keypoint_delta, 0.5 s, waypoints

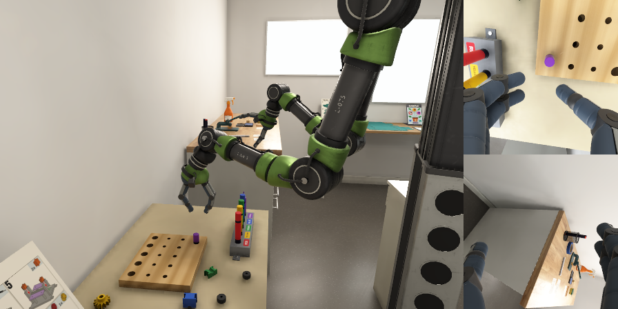R 84 273 1354, -62 54 56, -40 -84 37, 126, tips 0 -75 146, 12 74 147, -12 74 147. L -108 443 902, 8 100 -2, -99 8 11, 37, tips 0 27 145, 12 -27 147, -12 -26 146. Base. Camera 594, 0 28 96, 100 0 0

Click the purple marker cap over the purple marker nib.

R500500500i500500500m500500500 L489569488501499502492501503t500500500i500500500m500500500 B500500500
